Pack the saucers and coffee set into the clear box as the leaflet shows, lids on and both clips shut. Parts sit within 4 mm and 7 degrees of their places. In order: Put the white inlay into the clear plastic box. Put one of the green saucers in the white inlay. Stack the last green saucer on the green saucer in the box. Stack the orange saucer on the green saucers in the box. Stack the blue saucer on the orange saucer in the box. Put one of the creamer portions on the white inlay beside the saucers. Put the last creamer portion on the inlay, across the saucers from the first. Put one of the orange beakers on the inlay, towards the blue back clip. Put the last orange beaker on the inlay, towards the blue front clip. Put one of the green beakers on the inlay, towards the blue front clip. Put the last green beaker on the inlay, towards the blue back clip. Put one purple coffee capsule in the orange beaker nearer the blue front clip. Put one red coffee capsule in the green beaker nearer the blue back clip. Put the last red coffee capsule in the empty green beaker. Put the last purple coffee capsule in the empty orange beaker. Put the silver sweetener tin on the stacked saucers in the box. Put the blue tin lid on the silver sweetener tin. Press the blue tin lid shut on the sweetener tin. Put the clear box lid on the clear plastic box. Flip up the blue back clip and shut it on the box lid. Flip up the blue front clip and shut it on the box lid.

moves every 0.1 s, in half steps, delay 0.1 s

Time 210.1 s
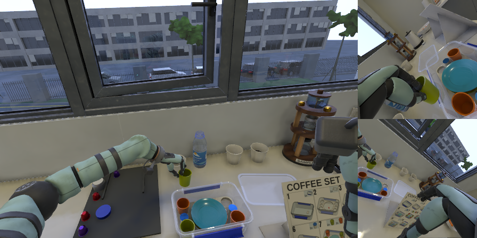C526 R545546287500600500538500593080t513490603i518589604m503590605e598497223 L499621374519598502407518469000t513467604i518456606m504454605e419582317

L607508483500514496500
L607508483500514496500
L601506484502512496500
L583504486502510496500
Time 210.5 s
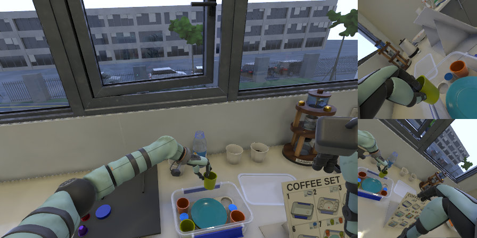C526 R545546287500600500538500593080t513490603i518589604m503590605e598497223 L523624371522598499404521480000t513467604i518456606m504454605e440585320

L560502489502508498500
L532500493
hold
hold
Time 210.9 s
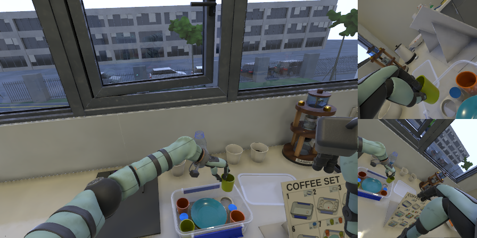C526 R545546287500600500538500593080t513490603i518589604m503590605e598497223 L534625370522597499404522485000t513467604i518456606m504454605e448585320

hold
hold
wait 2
L498496498
hold
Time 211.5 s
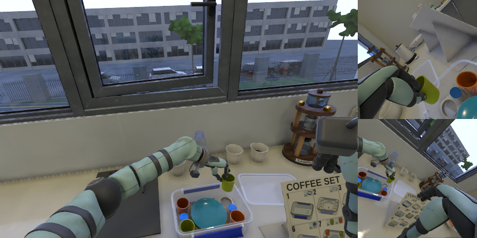C526 R545546287500600500538500593080t513490603i518589604m503590605e598497223 L534625371523597499404522484000t513467604i518456606m504454605e448585320

Lt501488495m500505497
hold
hold
L500508494508498494500
L498524492513496487500
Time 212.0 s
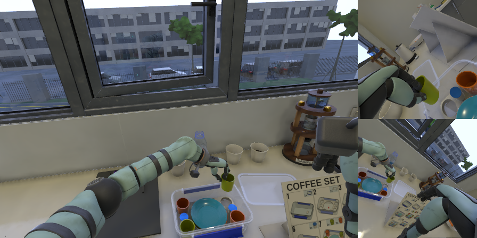C526 R545546287500600500538500593080t513490603i518589604m503590605e598497223 L534626370524597502404524484000t513467604i518456605m504454605e447587320

L496556494510498492500
L498582496504500496500
L500578496
L502556498
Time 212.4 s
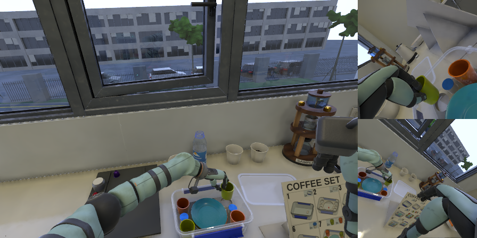C526 R545546287500600500538500593080t513490603i518589604m503590605e598497223 L534641370528596506406529485000t513467604i518456605m504454605e448596315

L502540498
L498530496
L498514496
hold
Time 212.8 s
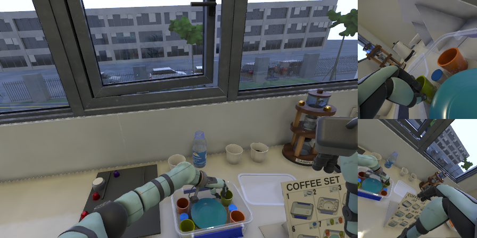C526 R545546287500600500538500593080t513490603i518589604m503590605e598497223 L534648370528596506406529485000t513467604i518456605m504454605e451599313

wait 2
L498496498
Lt500490497i499507497m500504498
Lt500497499i500502499m500501499
Lt500501500i500499500m500499500
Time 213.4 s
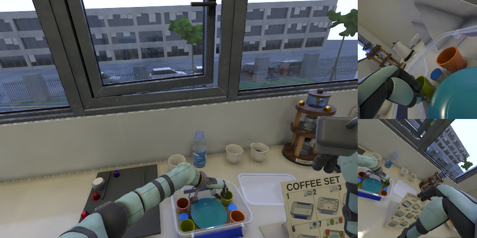C526 R545546287500600500538500593080t513490603i518589604m503590605e598497223 L534649370528596506406529485000t513468604i518456605m504454605e451599313

Lt500501500i500499500m500499500
Lt500502500i500498500m500498500
Lt500502500i500498500m500498500
Lt500506500i500493500m500494500
